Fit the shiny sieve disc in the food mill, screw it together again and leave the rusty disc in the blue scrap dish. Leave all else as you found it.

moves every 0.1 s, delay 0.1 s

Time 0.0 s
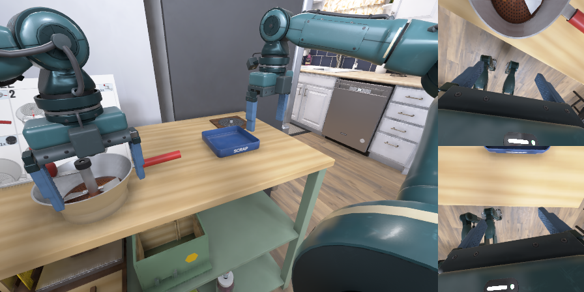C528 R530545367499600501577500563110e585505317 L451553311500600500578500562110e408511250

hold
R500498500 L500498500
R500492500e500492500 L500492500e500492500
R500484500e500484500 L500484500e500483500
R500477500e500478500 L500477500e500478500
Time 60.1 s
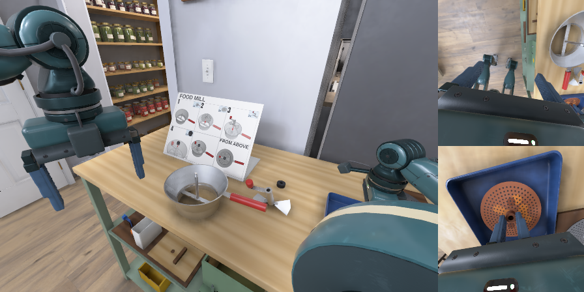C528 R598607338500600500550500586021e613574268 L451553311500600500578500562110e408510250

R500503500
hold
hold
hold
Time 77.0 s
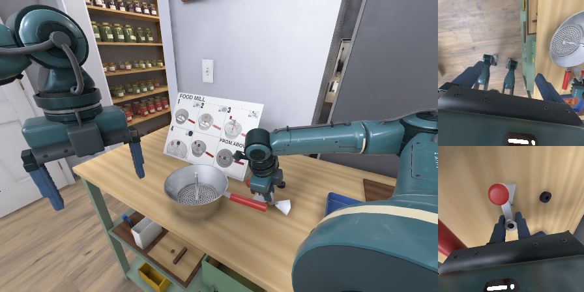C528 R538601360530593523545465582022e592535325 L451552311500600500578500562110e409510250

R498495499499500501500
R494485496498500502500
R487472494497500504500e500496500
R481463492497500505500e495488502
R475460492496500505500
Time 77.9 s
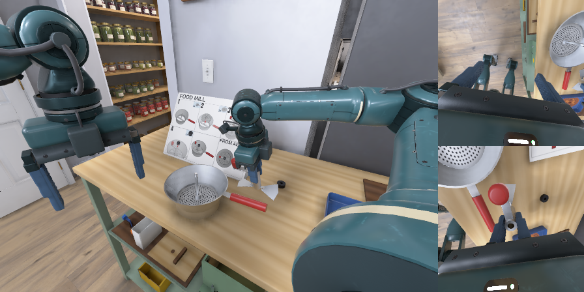C528 R523579357520597515548477585022e584522328 L451553311500600500578500562110e409510250

R451480508495500506500
R449487511496500506500
R449493513496500507500
R452497514496500507500
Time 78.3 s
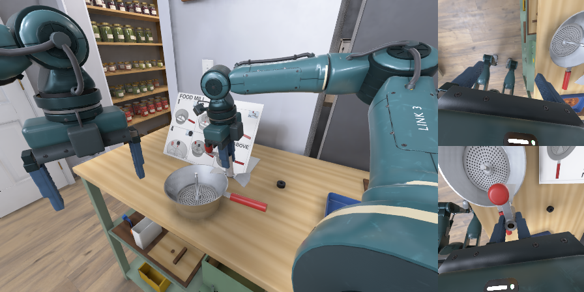C528 R503570359512599508550487586022e567509331 L451553311500600500578500562110e409510250

R458500514497500506500
R468502511497500505500
R478502507497500505500
R488501505498500504500
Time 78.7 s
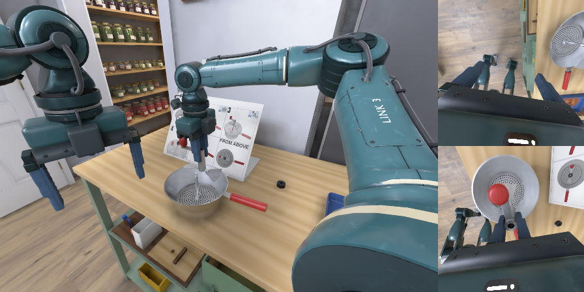C528 R485569364504600502550496586022e552507335 L451553311500600500578500562110e409510250

R495500503
hold
hold
hold
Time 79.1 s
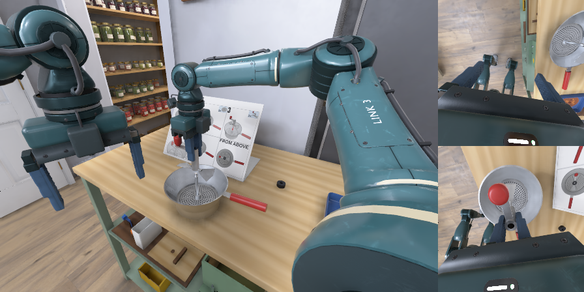C528 R481569366500600500550500587022e550508336 L451553311500600500578500562110e409510250

hold
R500501500
R500503499
R501504499500500499500
R501504499
R500505500
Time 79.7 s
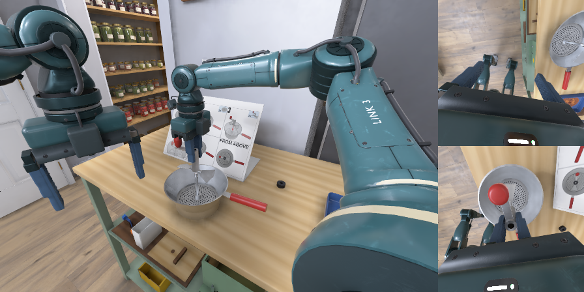C528 R482571365501600500550499587022e549509336 L451553311500600500578500562110e408510250

R500505500
R500505500
R500504500e501505502
R500504500
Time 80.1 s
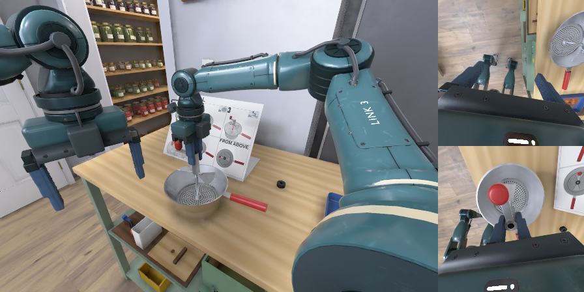C528 R482573365501600500550499587022e549509336 L451553311500600500578500562110e408510250

R500504500
R500503500
hold
hold
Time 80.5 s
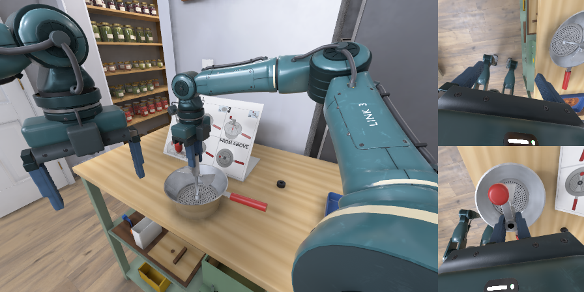C528 R482575365501600500550499587022e549510337 L451552311500600500578500562110e409510250

hold
R500510499
R500522499
R500531500
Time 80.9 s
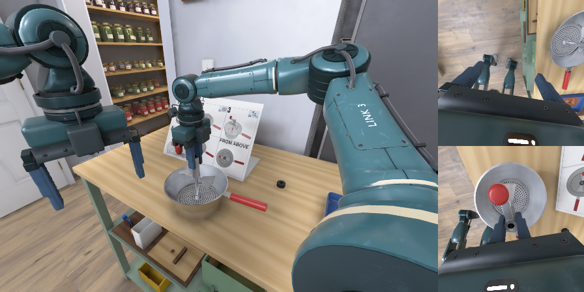C528 R482578365501600500550499587022e549511337 L451552311500600500578500562110e409510250

R500532500
R500527499
R500521499
R500514499
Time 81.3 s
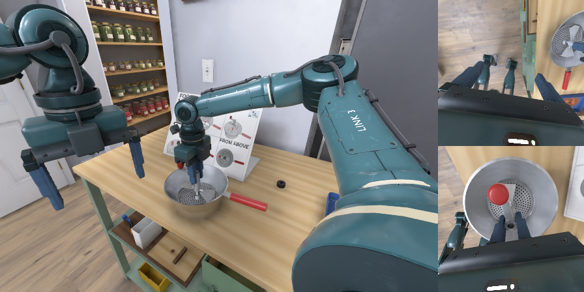C528 R481590365501600500550499587022e548515339 L451552311500600500578500562110e409510250

R500509500
R500504500499500500500
hold
hold
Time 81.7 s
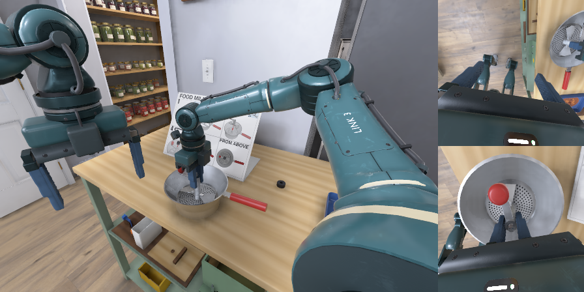C528 R481593365501600500550500587022e548517340 L451552311500600500578500562110e409510250

R500500499500500500526
hold
R500500500
hold
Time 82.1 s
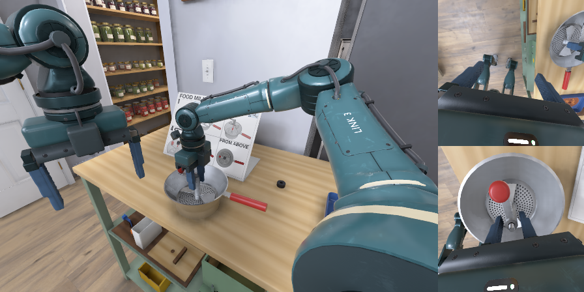C528 R481593365501600500550499587040e548517340 L451552311500600500578500562110e409510250

hold
hold
R500499500
R500492500
R500483500
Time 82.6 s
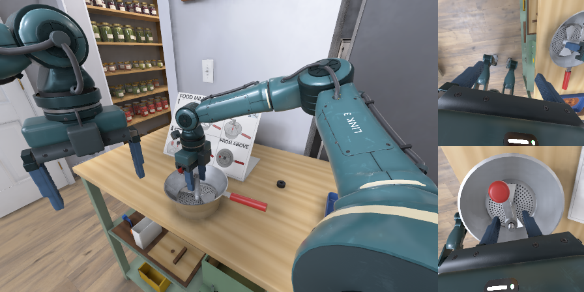C528 R482593365501600500550500587048e548517340 L451552311500600500578500562110e409510250

R500473500
R502469501500499500500
R517472505500494500500
R535480510500489500500
